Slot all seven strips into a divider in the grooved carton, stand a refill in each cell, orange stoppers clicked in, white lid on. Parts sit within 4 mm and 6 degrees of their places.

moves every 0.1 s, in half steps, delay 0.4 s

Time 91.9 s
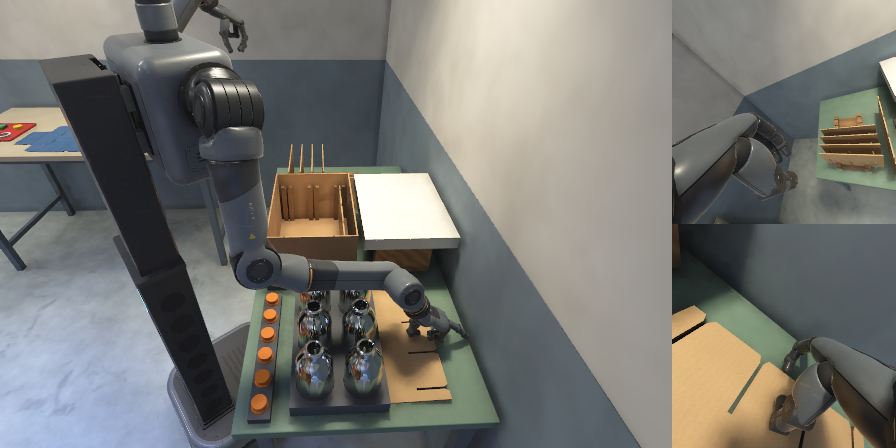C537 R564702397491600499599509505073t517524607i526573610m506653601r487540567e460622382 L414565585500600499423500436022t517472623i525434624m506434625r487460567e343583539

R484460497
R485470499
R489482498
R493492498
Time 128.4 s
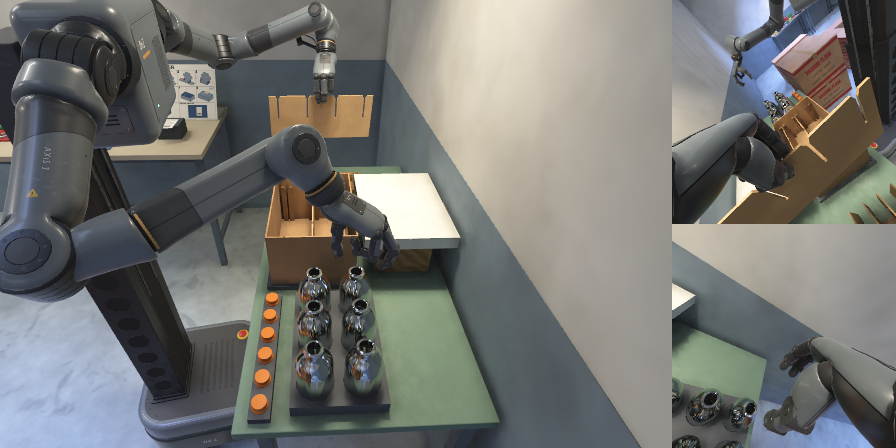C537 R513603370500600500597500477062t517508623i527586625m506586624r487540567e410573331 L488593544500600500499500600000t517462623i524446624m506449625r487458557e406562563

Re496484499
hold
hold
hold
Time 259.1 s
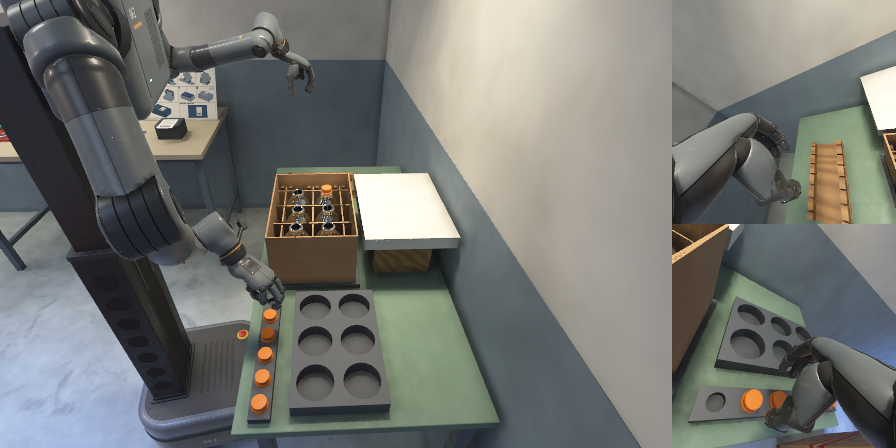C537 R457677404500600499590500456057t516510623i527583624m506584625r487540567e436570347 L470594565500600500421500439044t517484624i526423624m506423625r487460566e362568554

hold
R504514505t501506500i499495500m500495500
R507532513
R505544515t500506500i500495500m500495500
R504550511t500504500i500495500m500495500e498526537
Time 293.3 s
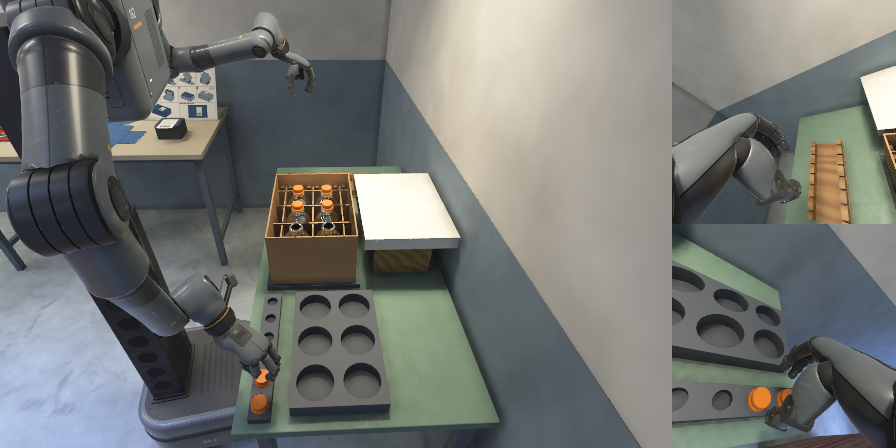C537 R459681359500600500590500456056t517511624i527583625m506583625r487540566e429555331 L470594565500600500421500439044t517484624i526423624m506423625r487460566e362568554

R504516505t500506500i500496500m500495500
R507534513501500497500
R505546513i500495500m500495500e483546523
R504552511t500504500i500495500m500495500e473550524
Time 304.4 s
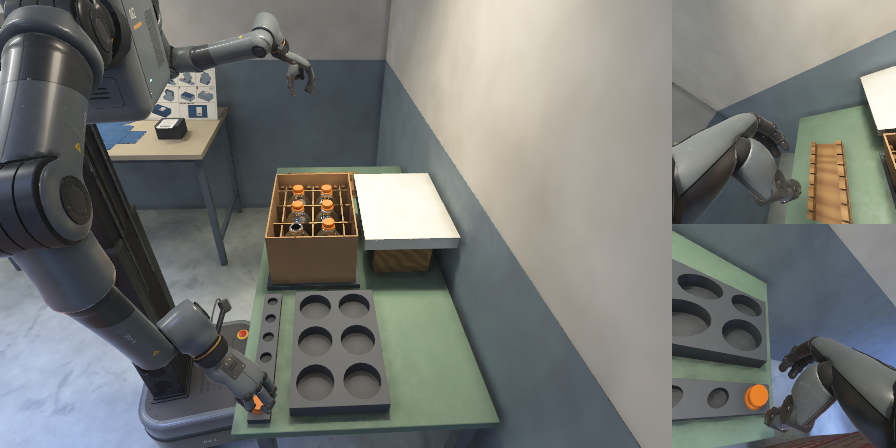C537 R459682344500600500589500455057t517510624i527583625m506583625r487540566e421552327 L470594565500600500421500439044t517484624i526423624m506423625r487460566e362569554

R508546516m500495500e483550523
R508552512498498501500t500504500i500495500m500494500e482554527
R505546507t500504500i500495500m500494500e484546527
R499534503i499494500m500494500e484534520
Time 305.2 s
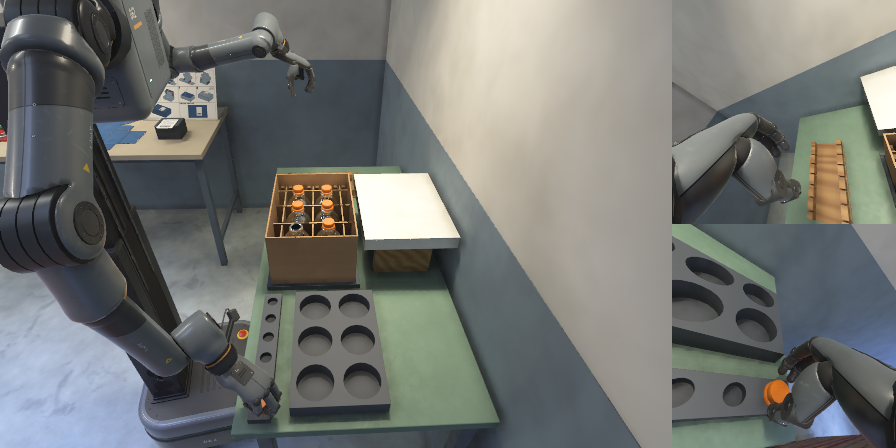C537 R461694347499600500590500456041t517518624i526576625m506574625r487540566e416564333 L470594565500600500421500439044t517484624i526423624m506423625r487460566e362568554

Rt500500499i499493499m500499499
Rt500507498i500496498m500497498
Rt501515497i500495498m500494497r500500497
Rt502521495i499493498m500492497
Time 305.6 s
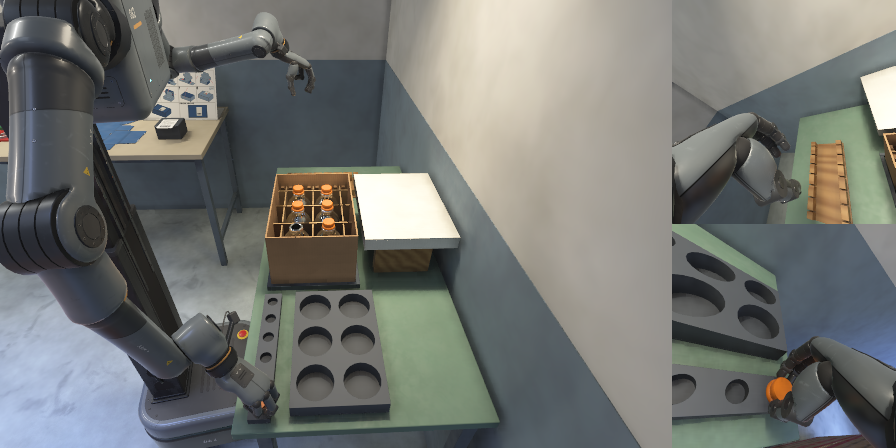C537 R461696347500600500590500456030t517522624i525568625m506568625r487540566e415566335 L470594565500600500421500439044t517484624i526423624m506423625r487460566e362568554

R500496500t502519496r500500497
R500478500i499492498m500491497r500500497
R501458504i499491498r500500497
R505436526499494498500r500500497
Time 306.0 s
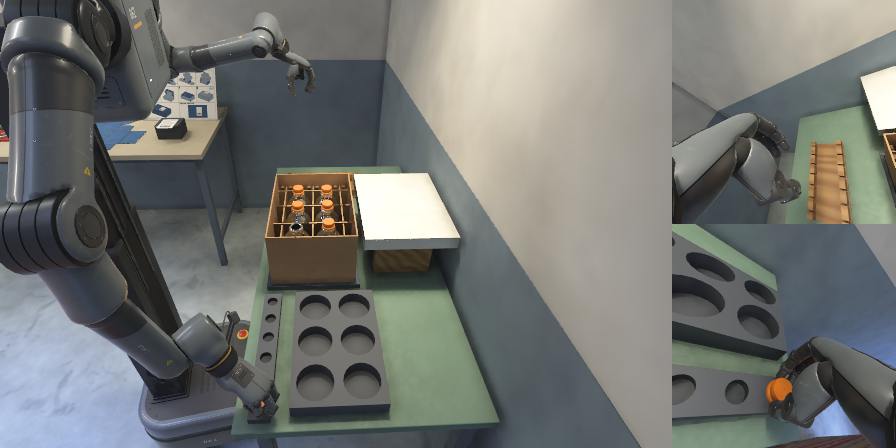C537 R461696347500600500590500456029t516522623i525567625m506567625r487540565e415566335 L470594565500600500421500439044t517484624i526423624m506423625r487460566e362568554

R508422554500486500500
R511418579500478500500r500501497e519448476
R515418597502474499500e524456483
R515418603502472499500e521464488
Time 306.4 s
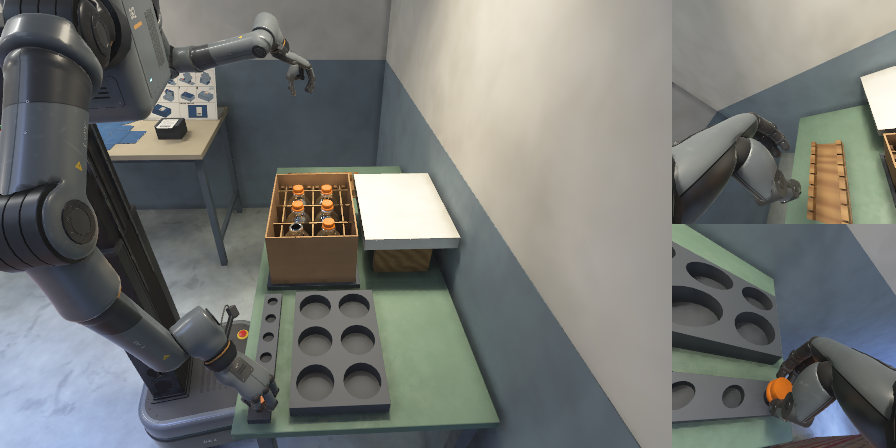C537 R461689348500600499590500456028t517523623i525567625m506568625r487540561e415562332 L470594565500600500421500439044t517484624i526423624m506423625r487460566e362568554

R517416604500472500500r500501498e523468492
R516420607500472500500e525478498
R515426609500470500500e525490504
R514432614500468500500e527502510
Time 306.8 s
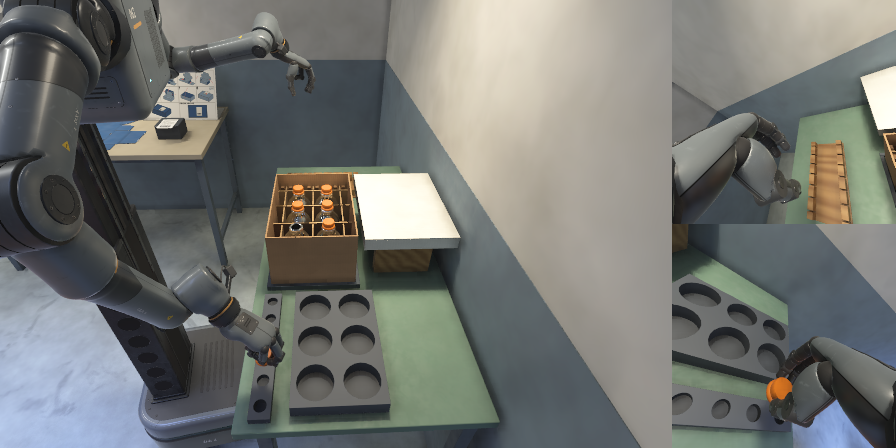C537 R464671365500600500596500472028t517523623i525567625m506568625r487541558e418552327 L470594565500600500421500439044t517484624i526423624m506423625r487460566e362568554

R514440618502468499500e531514517
R515450622502468499500e536528525
R516458624500466500500e544536533
R515466626501466502500e548544545
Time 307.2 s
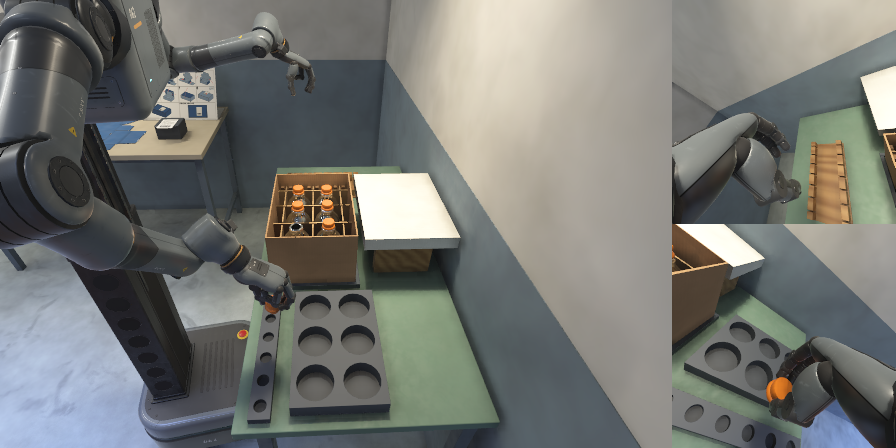C537 R467654389500600499600500493028t516523623i525567625m506568625r486542556e423547326 L470593565500600500421500439044t517484624i526423624m506423625r487460566e362568554

R513476629501466502500e553546554
R514484631502464499500e555548566
R513492627502464499500e553544573
R510496619500468500500e552536575
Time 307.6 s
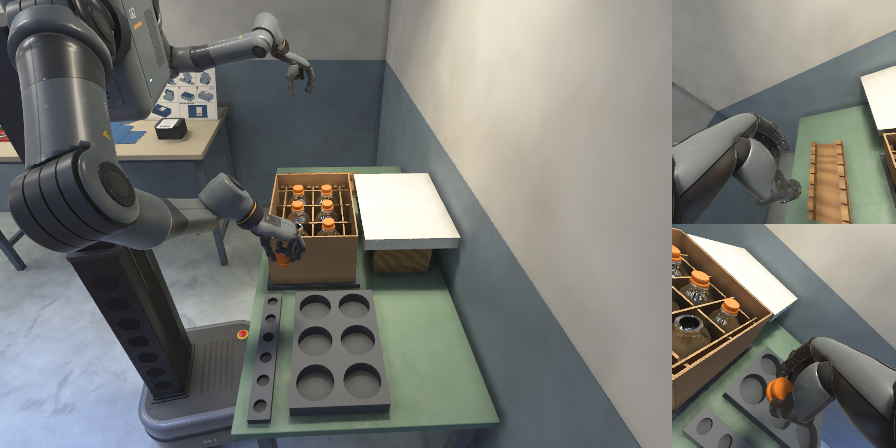C537 R470644415501600499598500518028t516523623i525567625m506568625r486542556e431552331 L470594565500600500421500439044t517484624i526423624m506423625r487460566e362568554

R511498604500472500500e546528571
R508498578502480499500e531516553
R505498549502486499500
R502498523
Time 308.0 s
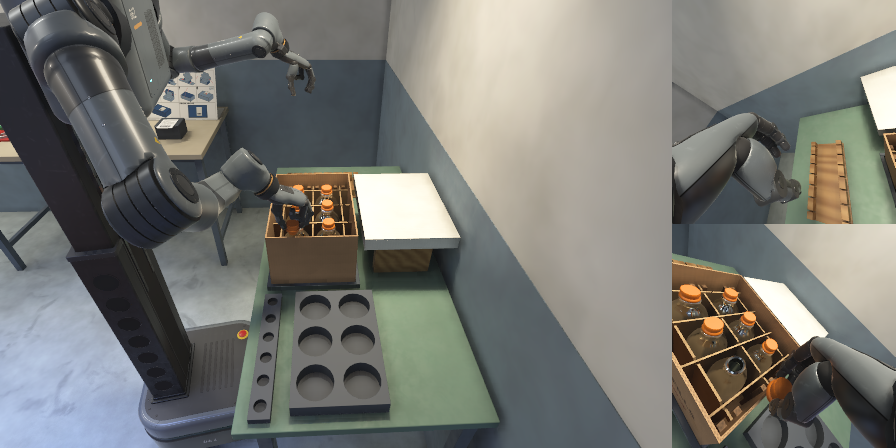C537 R473641443500600500590500543028t516523623i525567625m506568625r486542556e443562345 L470594565500600500421500439044t517484624i526423624m506423625r487460566e362569554

hold
hold
hold
R495514504
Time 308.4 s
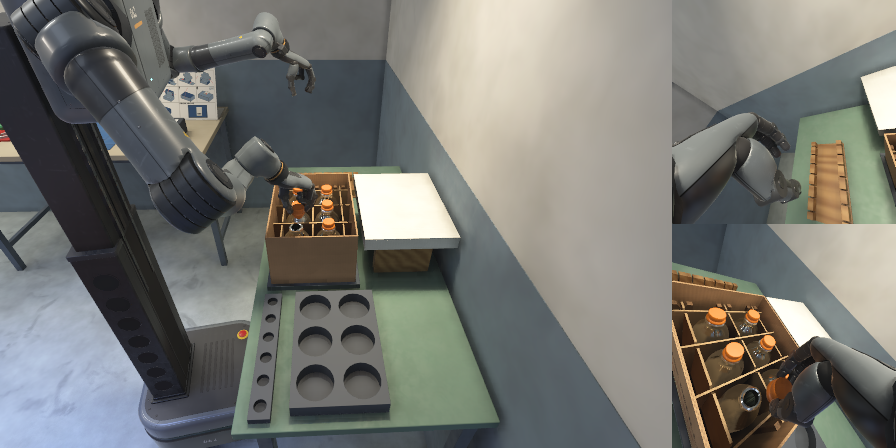C537 R475641458501600499583500555028t516523623i525567625m506568625r486542556e451566357 L470594565500600500421500439044t517484624i526423624m506423625r487460566e362568554

R491528510501500497500
R485540512
R485542512501500497500t503517496r500501500
R490536508501500497500
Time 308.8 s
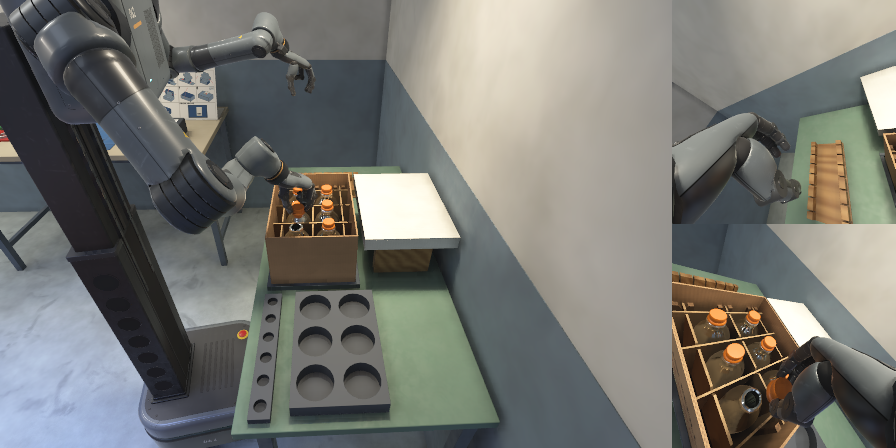C537 R475641458501600500583499555028t516523623i525567625m506568625r486542556e451567358 L470594565500600500421500439044t517484624i526423624m506423625r487460566e362568554

R496528501
R500526500
R498526501e501506508
R500524500
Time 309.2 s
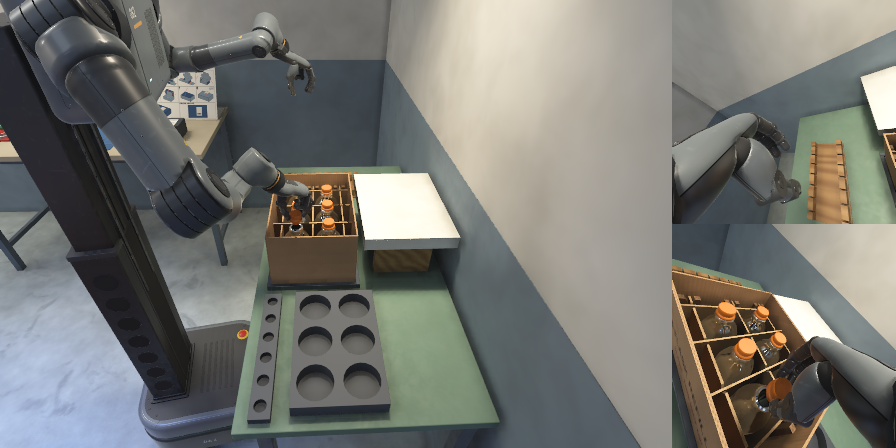C537 R472650461502600500583498555028t517523623i525567625m506568625r486543556e448572361 L470594565500600500421500439044t517484624i526423624m506423625r487460566e362568554

R500520500
R500512500
hold
hold
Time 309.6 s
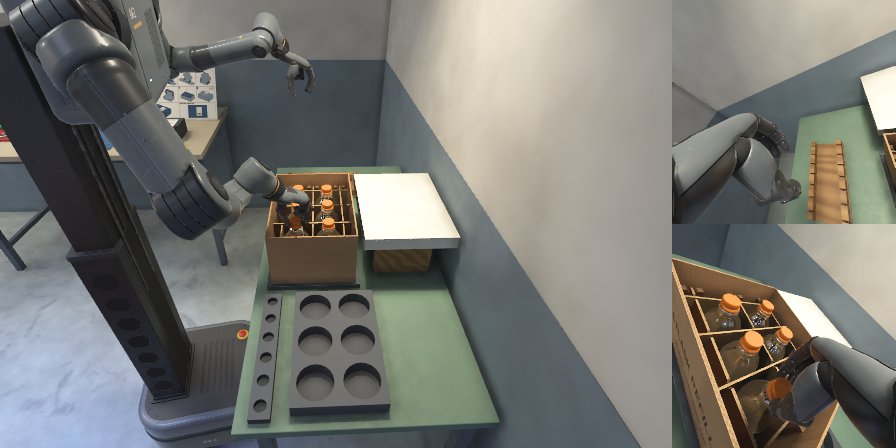C537 R472656461503600500583497555028t517523623i525567625m506568625r486543556e447574363 L470594565500600500421500439044t517484624i526423624m506423625r487460566e362568554

hold
R499498498
R499492498500500500500
R500490500
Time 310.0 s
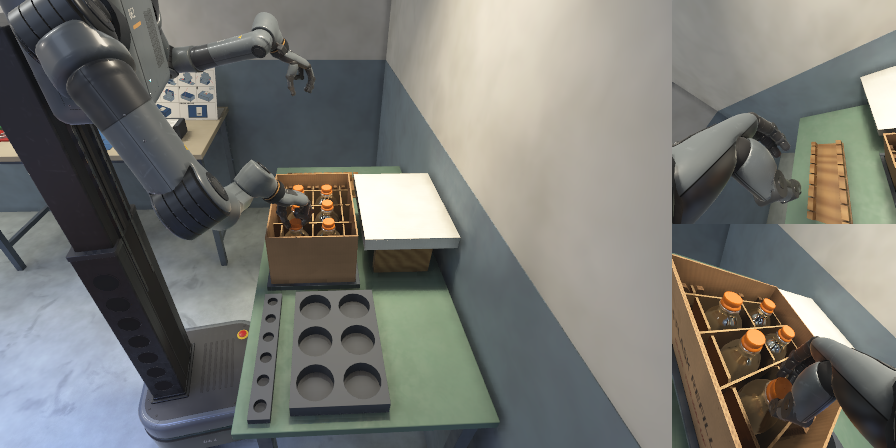C537 R472657461503600501583497555028t517523623i525567625m506567625r486543556e446575364 L470594565500600500421500439044t517484624i526423624m506423625r487460566e362568554

R501492502
hold
hold
R501500502
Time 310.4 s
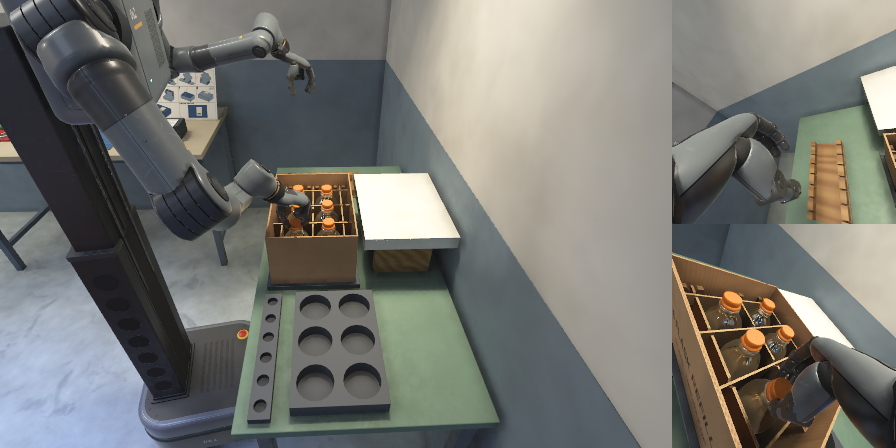C537 R472656461503600501583497555028t517523623i525567625m506568625r486543556e446575363 L470594565500600500421500439044t517484624i526423624m506423625r487460566e362569554

R501502504499500503500
R501504502
R498504501498500501500
R498502501
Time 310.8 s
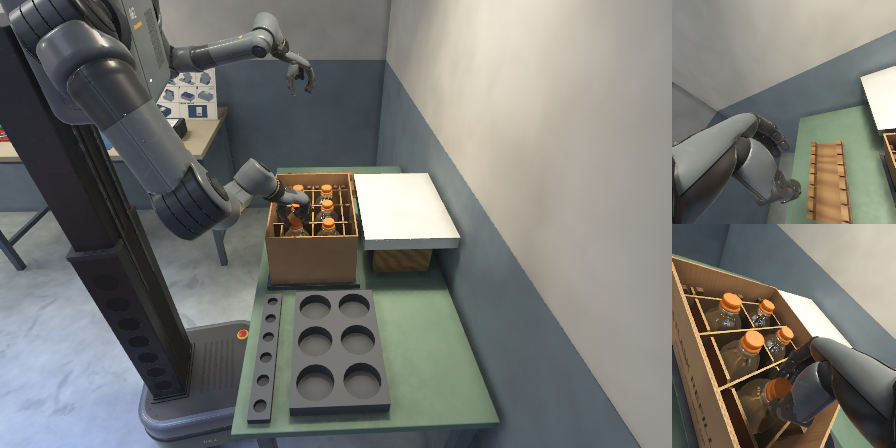C537 R472656461503600501583497555028t517523623i525567625m506568625r486543556e446574363 L470594565500600500421500439044t517484624i526423624m506423625r487460566e362568554

hold
hold
hold
Rt501509499i500495499m500495499
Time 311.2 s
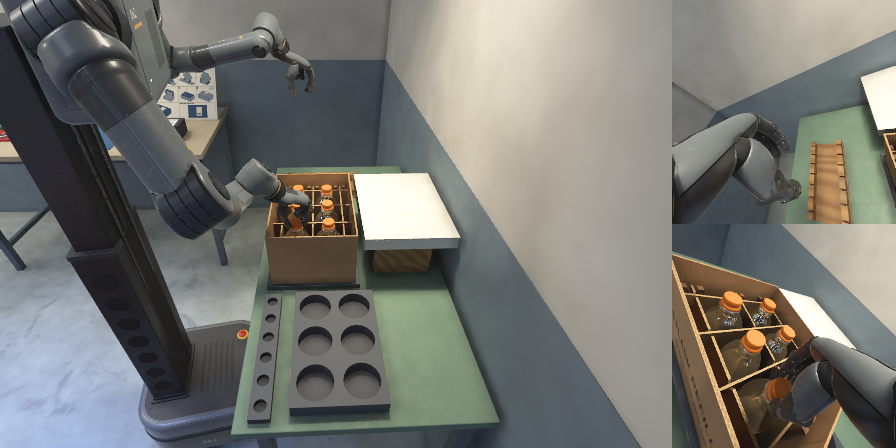C537 R472657462502600500583498555028t517523623i525567625m506568625r486543556e447575364 L470594565500600500421500439044t517484624i526423624m506423625r487460566e362568554

Rt500499500i500499500m500499500
Ri500501500m500501500
Rt500499500i500502500m500502500
Rt500499500i500503500m500503500
Rt500498500i500503500m500503500
Rt500494500i501507500m500507500r500498504
Rt500497500r500497506
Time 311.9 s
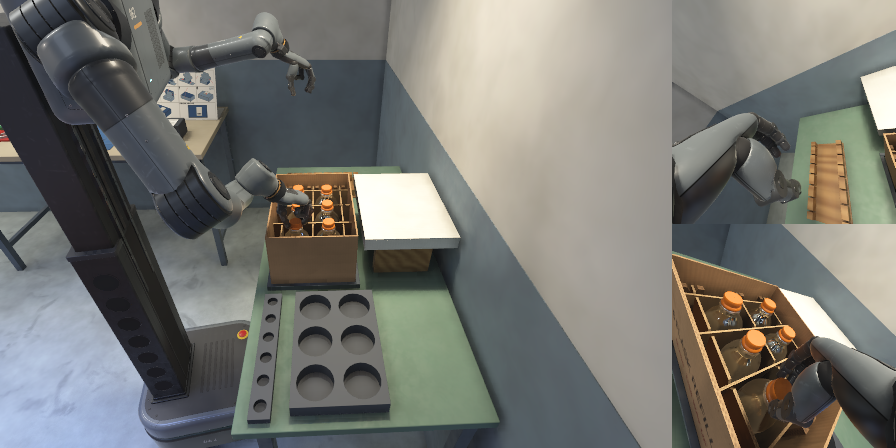C537 R472657462502600500583498555032t517521624i525569625m506569625r486543556e447575364 L470594565500600500421500439044t517484624i526423624m506423625r487460566e362568554

Rr500498507
Rr500499506
Rr500500504
Rm500500499
Ri500499499r500500501
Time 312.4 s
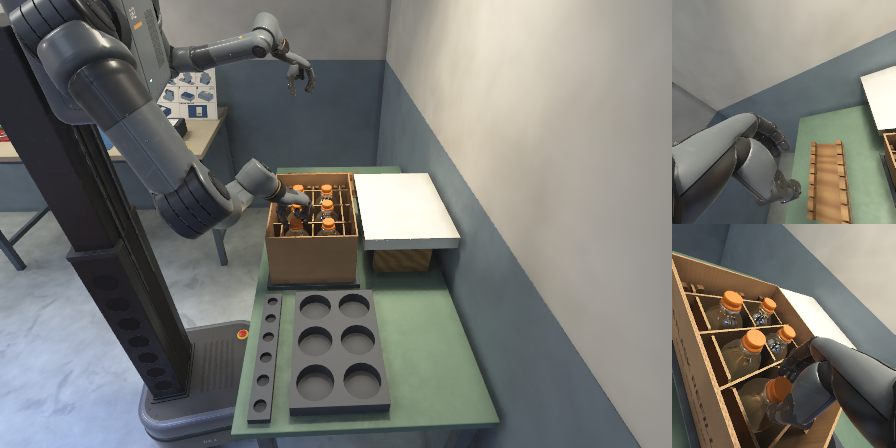C537 R472657462502600500583499555042t517517624i526575625m506575625r487541560e447575364 L470594565500600500421500439044t517484624i526423624m506423625r487460566e362568554

Rr500500501
hold
R500490500
R500470500
R502444499
R501418497e522468479
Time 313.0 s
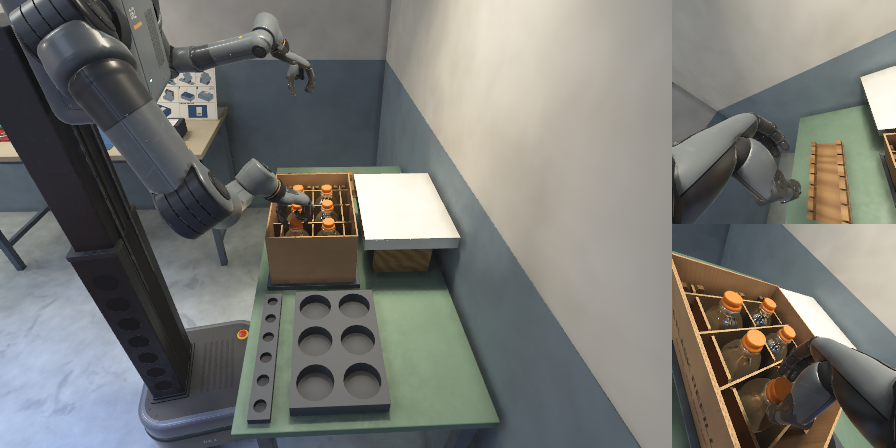C537 R472657462502600500583498555043t517517624i526576624m506576624r487540566e447575364 L470594565500600500421500439044t517484624i526423624m506423625r487460566e362568554

R500402500501500502500e529460479
R502396499e527460480
R502396499499500503500e526464483
R500402500499500503500e523466488
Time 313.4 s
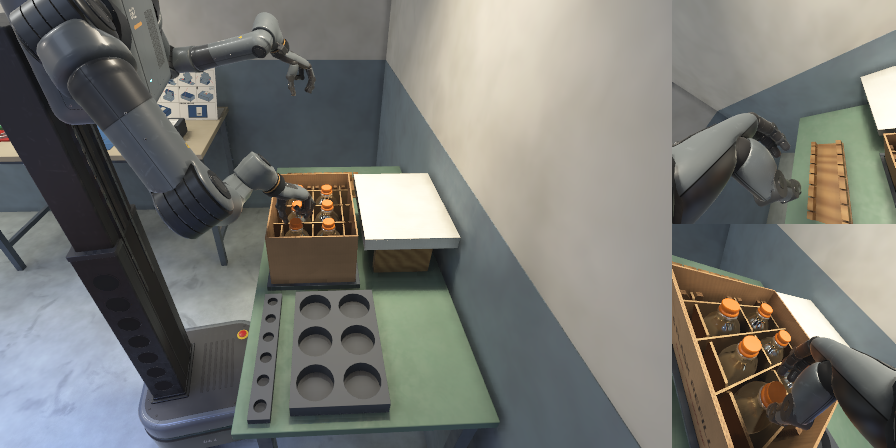C537 R472650462502600500583498555043t517517624i526576624m506576624r487540567e448573362 L470594565500600500421500439044t517484624i526423624m506423625r487460566e362568554

R500418500e521470493
R500440500
R500464500
hold
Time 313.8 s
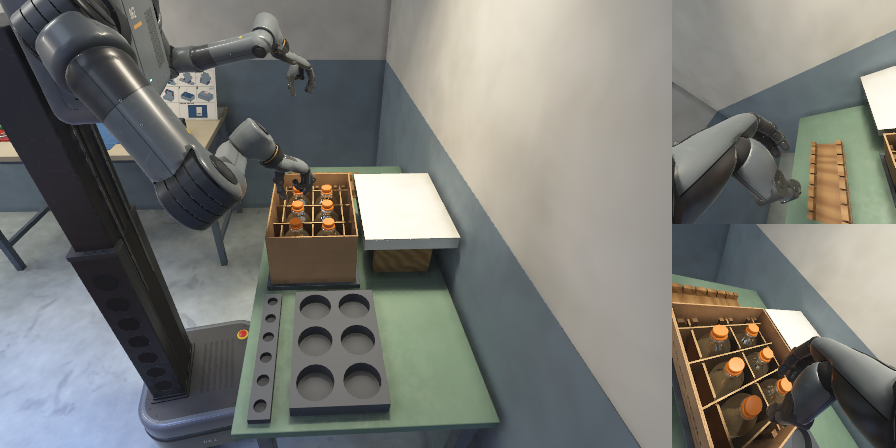C537 R472628462501600500583499555043t517517624i526576624m506576624r487540567e453565358 L470594565500600500421500439044t517484624i526423624m506423625r487460566e362569554

R503498501501500502500
hold
hold
B502500496
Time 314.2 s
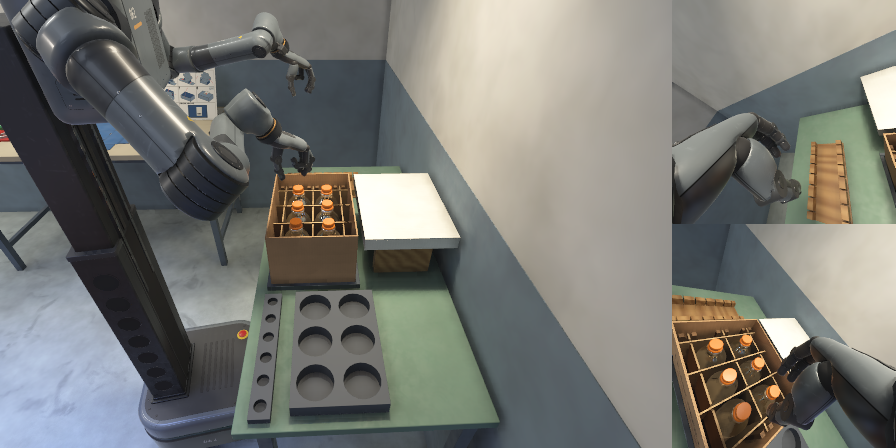C537 R472615462500600500583500555043t517517624i526576624m506576624r487540567e456560357 L470594565500600500421500439044t517484624i526423624m506423625r487460566e362569554

B507500484
B514500466
R505502496500500500500 L508502497 B520499450
L513502495 B524499439
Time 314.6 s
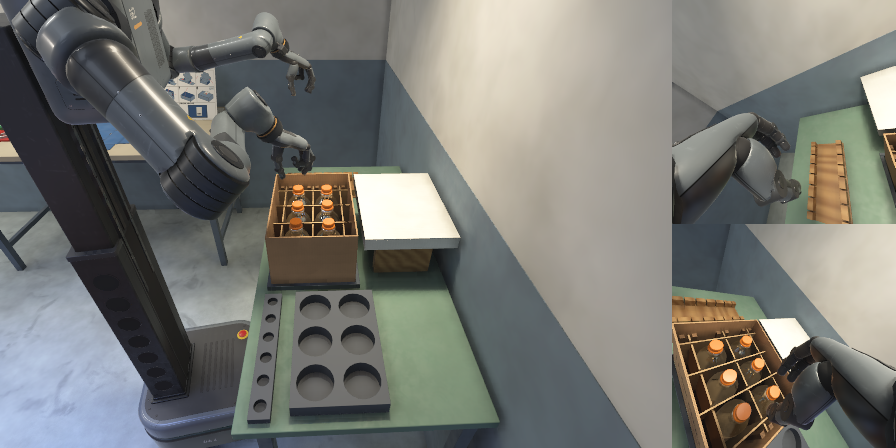C537 R472615462499600500583500555043t517517624i526576624m506576624r487540567e457560357 L470594565500600500421500439044t517484624i526423624m506423625r487460566e362569554

B527498433
L502500495501502502500 B528498433
B526498439
L496498499500500500500 B522499451
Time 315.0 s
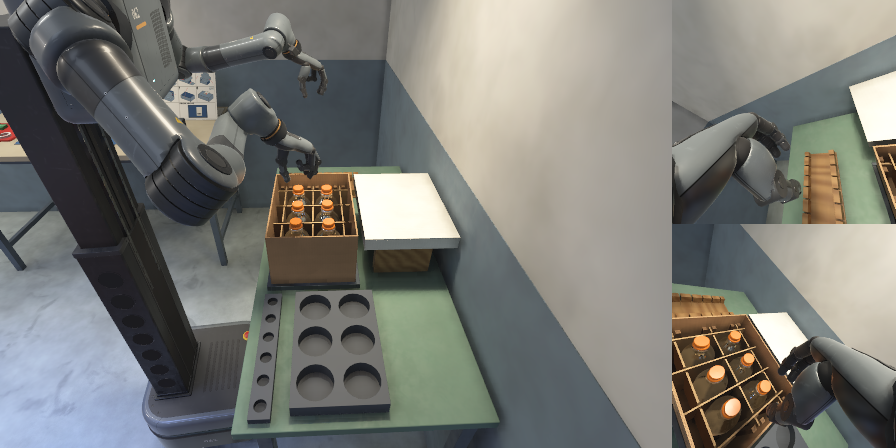C537 R478614454500600500588500548043t517517624i526576624m506576624r487540567e454560351 L485593558501600500416500446044t517484624i526423624m506423625r487460566e377569555

L494498502 B516499464
L493498505 B509500479
R495498504
L493498505
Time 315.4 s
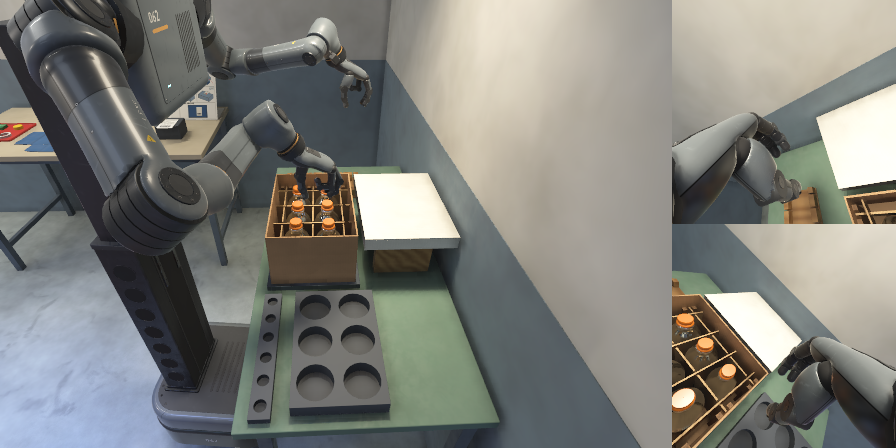C537 R491615434500600501596500529043t517517624i526576624m506576624r487540567e445560338 L519594533499600500406500465044t517484624i526423624m506423625r487460566e412568554

R495498504
hold
L502500499
hold
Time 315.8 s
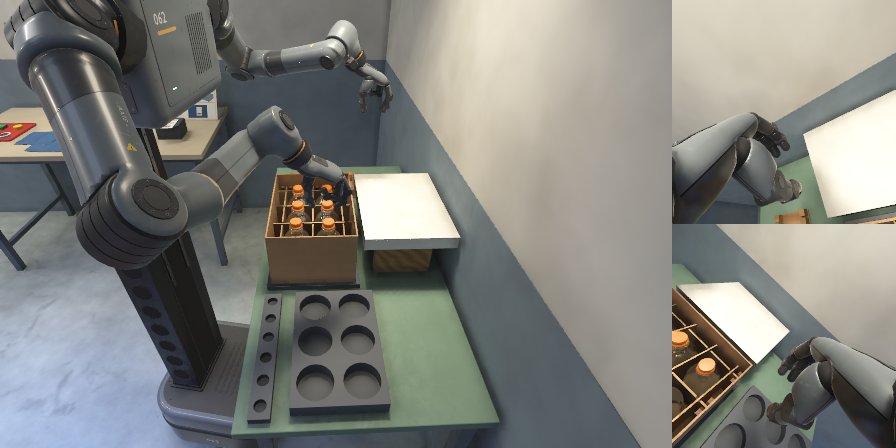C537 R495615426500600501597500522043t517517624i526576624m506576624r487540567e442560334 L530594523499600500404499472044t517484624i526423624m506423625r487460566e425568551

R502500499
hold
hold
R498502501 L498502501
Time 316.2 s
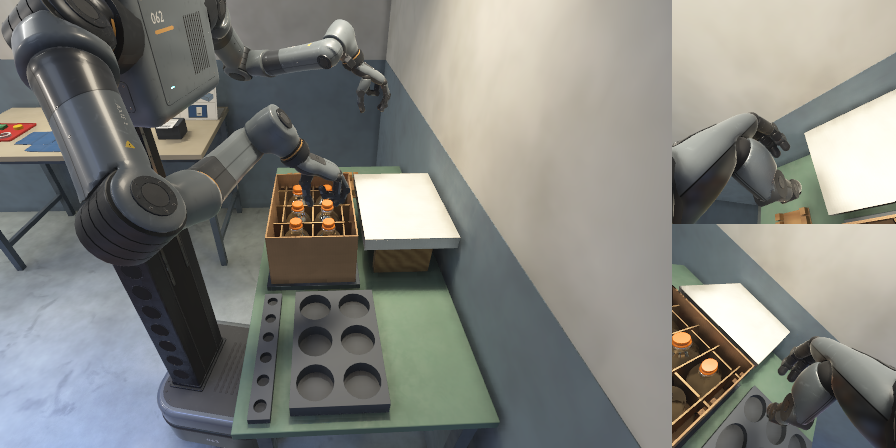C537 R494615427500600500597500523043t517517624i526576624m506576624r487540567e442560334 L528594524500600500404500472044t517484624i526423624m506423625r487460566e424568552

R500512500e500512500 L500512500e500512500
R502528499e500528500 L502528499e500528500
R502540499e500540500 L502540499e500540500
R500550500e498544501 L500550500e497544499
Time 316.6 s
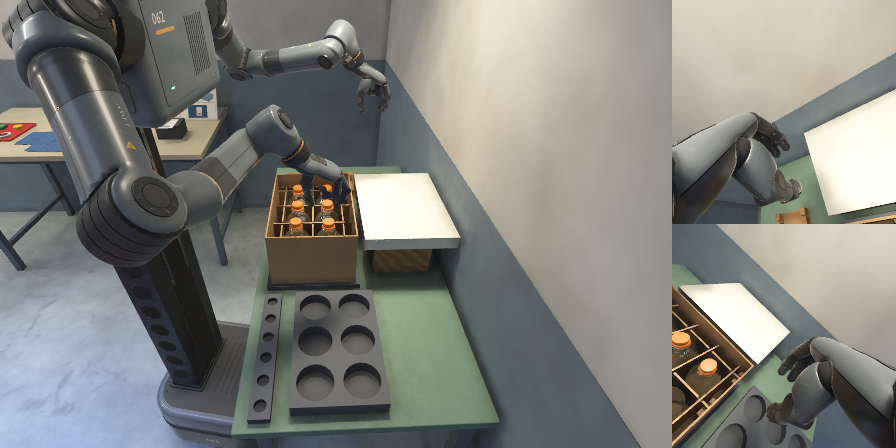C537 R494615427500600500597500522043t517517624i526576624m506576624r487540567e442560334 L529594524500600500404500472044t517484624i526423624m506423625r487460566e424568552

R498552501e496546501 L500552500e497544499
R498546501e498544501 L498546501e497542499
R500538500e500540500 L500538500e500540500
R500538500e500538500 L499538498e500540500
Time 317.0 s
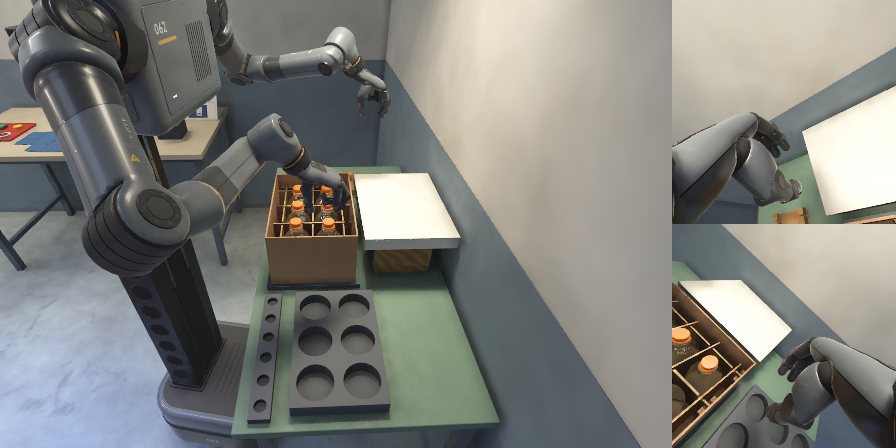C537 R494620426500600500597500522043t517517624i526576624m506576624r487540567e442565334 L529599524500600500404500472044t517484624i526423624m506423625r487460566e424574551

R499538498e500540500 L499538498e500540500
R500538500e500540500 L500538500e501540502
R500540500e500540500 L500540500e501540502
R500540500e500540500 L500540500e500542500
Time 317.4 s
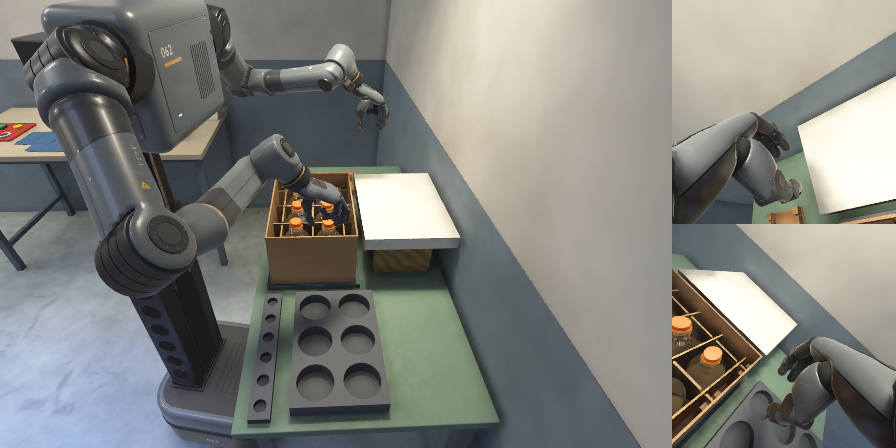C537 R494630427500600500597500522043t517517624i526576624m506576624r487540567e442574334 L529609524500600500404500472044t517484624i526423624m506423625r487460566e424583551

R500536500e502538499 L500536500e502540499
R500526500e504534499 L500526500e503536503
Le503520503
hold
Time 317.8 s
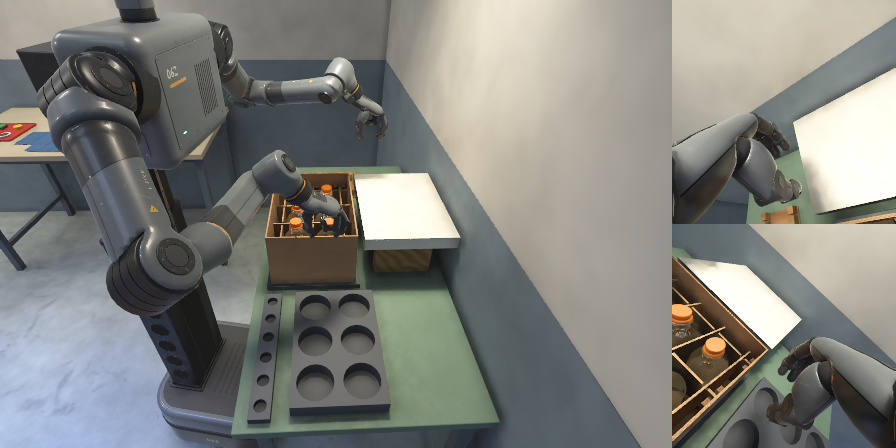C537 R494639427500600500597500522043t517517624i526576624m506576624r487540567e442583334 L529618524500600500404500472044t517484624i526423624m506423625r487460566e424592551

hold
hold
hold
R498498501509502501500 L483506506491502499500
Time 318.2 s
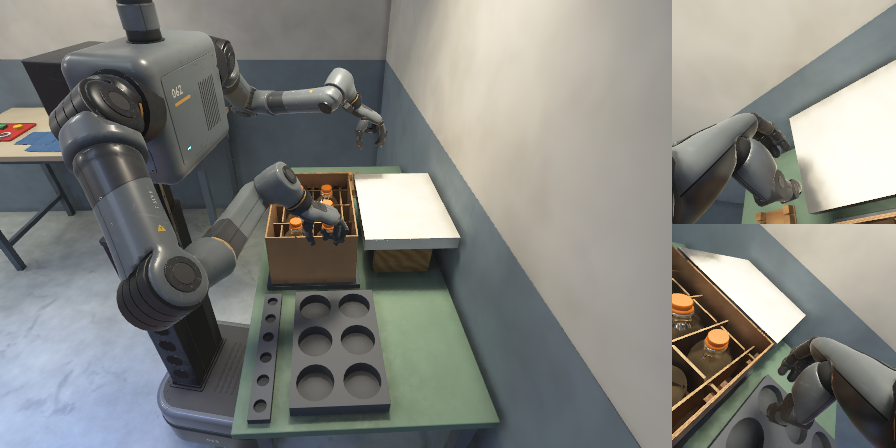C537 R494645427500600501597500522043t517517624i526576624m506576624r487540567e442590334 L529624524500600500404500472044t517484624i526423624m506423625r487460566e424599552

R494496502518506504500 L463510515482504498500
R490490501530508506500 L438516524471504497500
R489486504539510508500 L418520531460506495500
R494486506546514509500 L401526539451508494500
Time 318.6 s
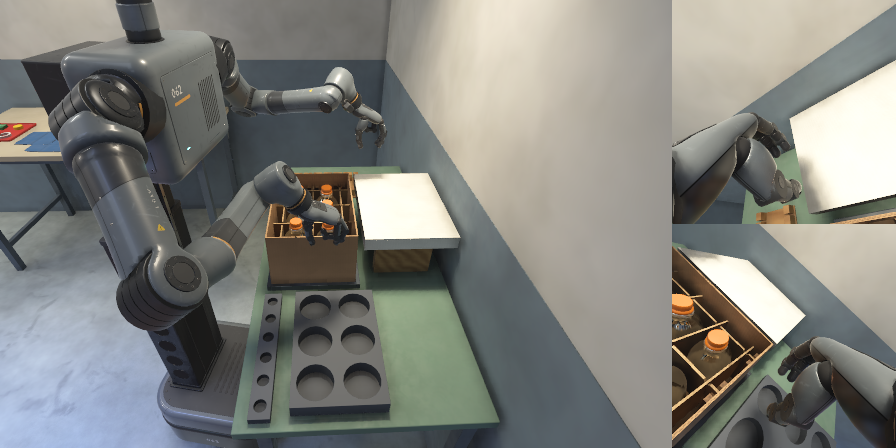C537 R494645427500600500597500522043t517517624i526576624m506576624r487540567e442590334 L529624524500600500404500472044t517484624i526423624m506423625r487460566e424598552

R496484508552516509500 L393528544447508493500
R494486506554516509500e437502478 L391530545447508493500
R489486504554516509500 L394532543447508495500
R480488503548514509500 L405528538452508496500
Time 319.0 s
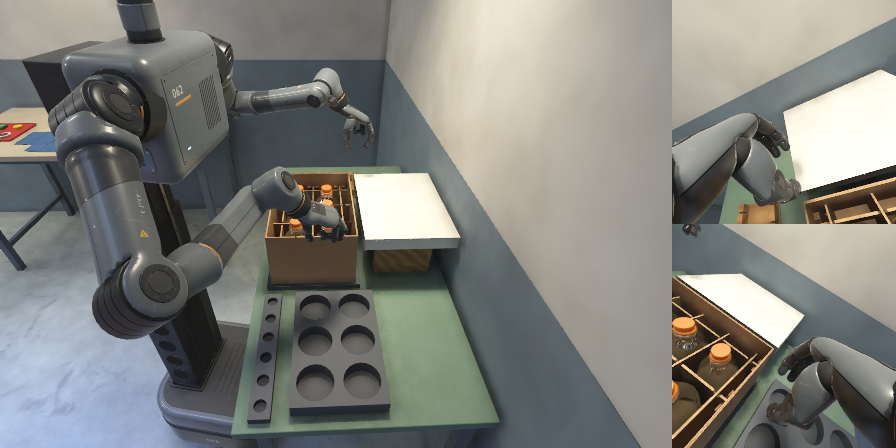C537 R493643428496598521599500517043t517517624i526576624m506576624r487540567e435590329 L517627528502598479403496476044t517484624i526423624m506423625r487460566e405600549

R473492501541512509500 L420522530458508494500
R475494502532508506500 L440518523467506497500
R484496502520506503500 L463512515478504499500
R494498500 L483508506489504500500
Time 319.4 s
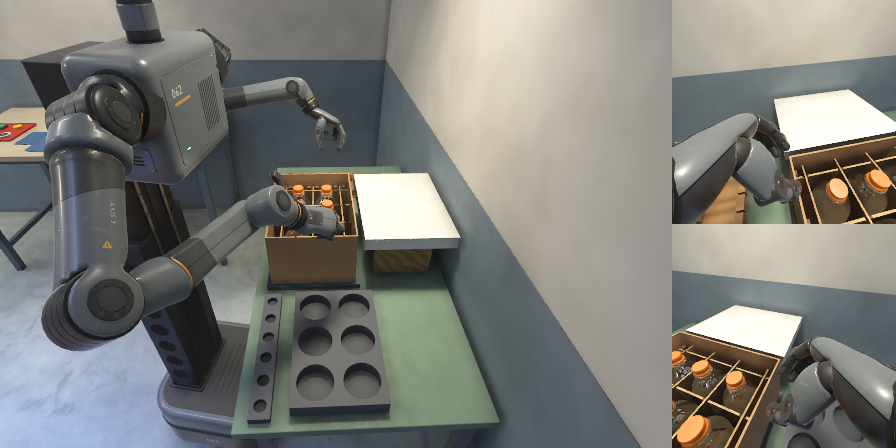C537 R491639431494581558600503506043t517517624i526576624m506576624r487540567e422590325 L493633537504582443402493483044t517484624i526423624m506423625r487460566e380596539

hold
hold
L500500500
hold
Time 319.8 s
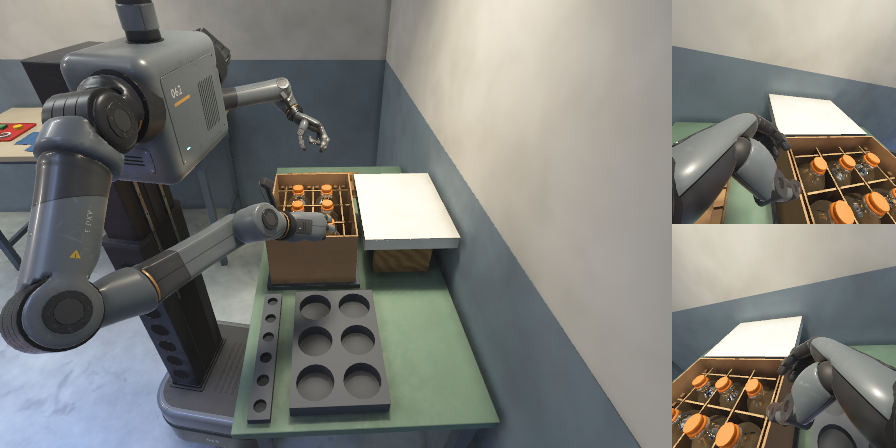C537 R486636432495565576600507500043t517517624i526576624m506576624r487540567e409593325 L480635541505566425401494488044t517484624i526423624m506423625r487460566e375596534

hold
hold
L498502501
hold
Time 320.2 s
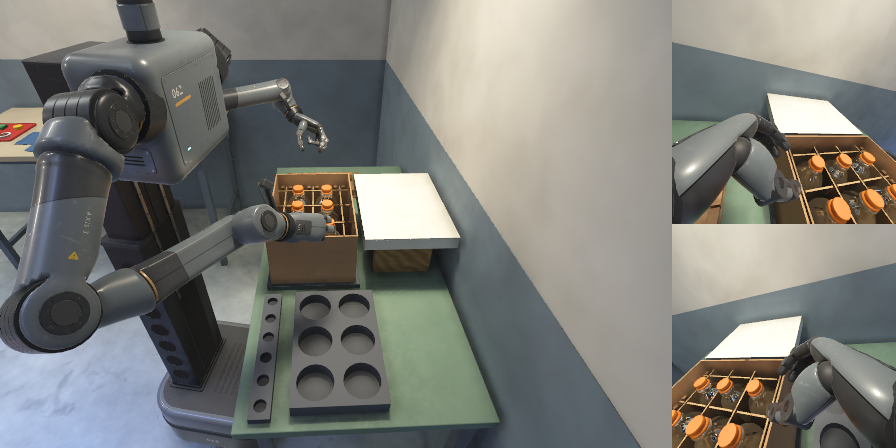C537 R486636432496564577600507500043t517517624i526576624m506576624r487540567e408593325 L479636541504564424401493489044t517484624i526423624m506423625r487460566e375596534

hold
hold
Lt500502500i500497500
Lt499514501i502483499m500491500r500500506
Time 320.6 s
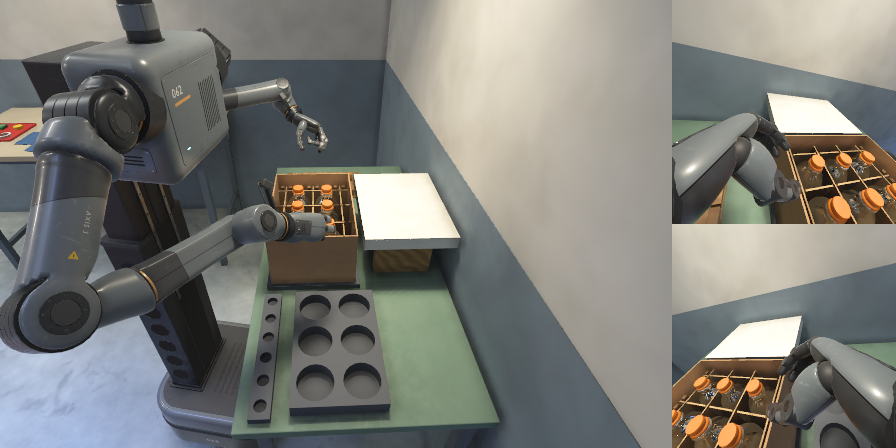C537 R486636432496564576600507500043t517517624i526576624m506576624r487540567e409593325 L479636542504564424401493489044t517484624i526423624m506423625r487460566e375596534

Lt499531498i503469495m500474497r500491528
Lt500541489i505456484m500457488r497452547
Lt501538483m500460485r494425534
Lt501524485i502482489r494427509
Li501492494m500487492
hold
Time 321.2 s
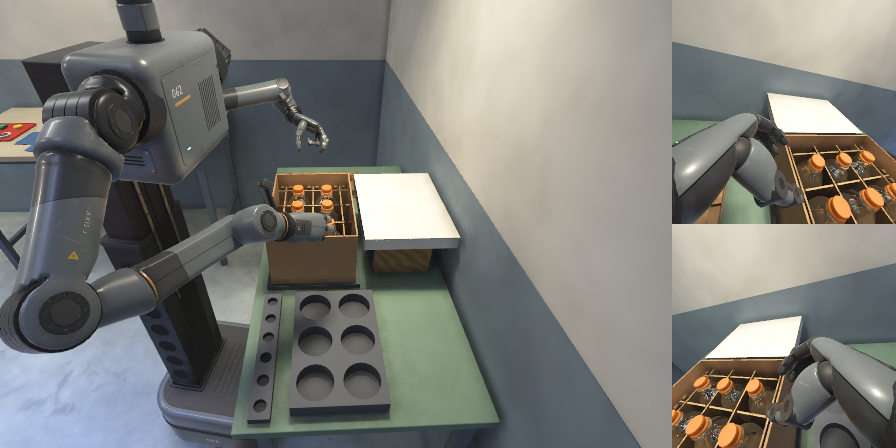C537 R486636432496564576600507500043t517517624i526576624m506576624r487540567e409593325 L479636542504564424401493489073t516498624i528406623m506412624r487460577e375596534

Lm500497498r499490494
Lt500501499
Rt499499500i500504500
Rt499486501i502518499m500509500r500500506
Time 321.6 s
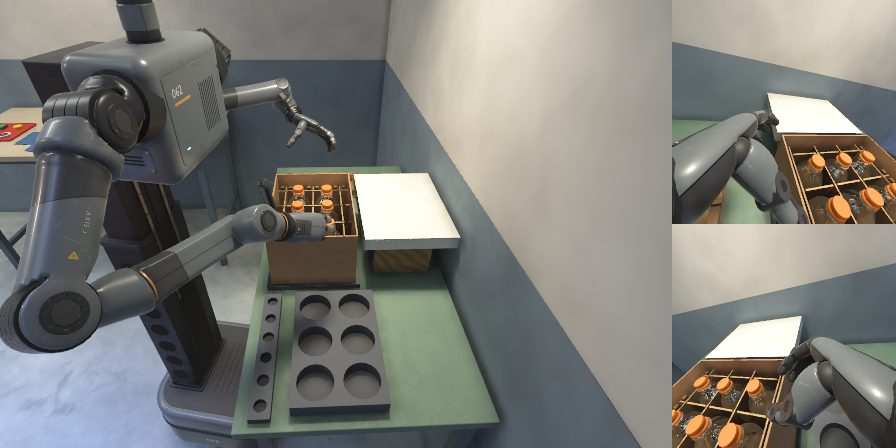C537 R486636432496564576600507500043t517517624i526576624m506576624r487540567e409593325 L479636542504564424401493489096t517534610i532373608m506372609r481379610e375596534

Rt499470498i503531495m500527497r500510529
Rt500455488i505544485m500544489r497548546
Rt501461483m500541485r494575534
Ri502520489m500524489r494572508
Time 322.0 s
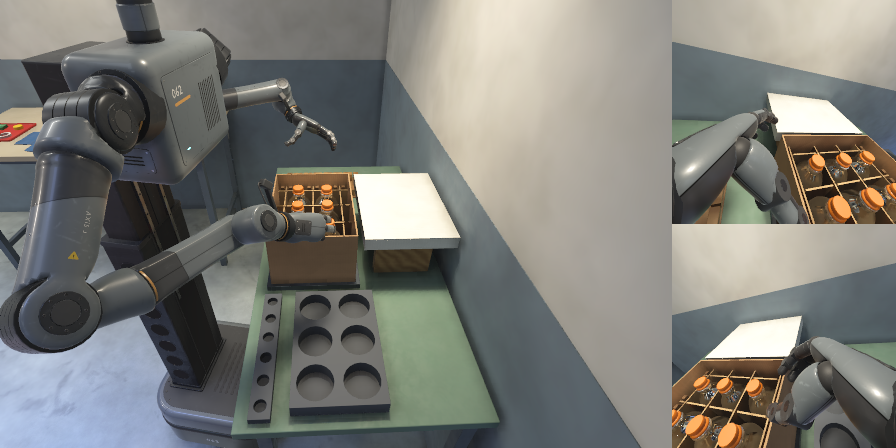C537 R486636432496564576600507500043t517517624i526576624m506576624r487540567e409593325 L479636542504564424401493489096t517537606i532370606m506369607r480370604e375596534

Ri501509493m500512492
Rt500497496
Rr499510494
hold
